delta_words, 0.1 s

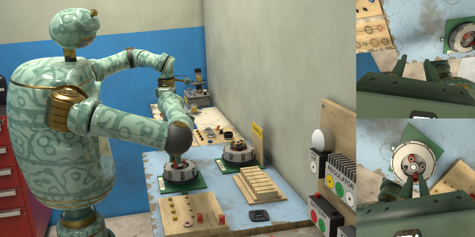R -53 573 1288, 0 100 0, 80 0 -60, 16. L -72 475 1527, 0 100 0, -21 0 -98, 45. Base. Camera 1519, -2 31 95, 100 7 0

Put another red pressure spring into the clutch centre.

R down 5 close 5 L right 0 B500500500
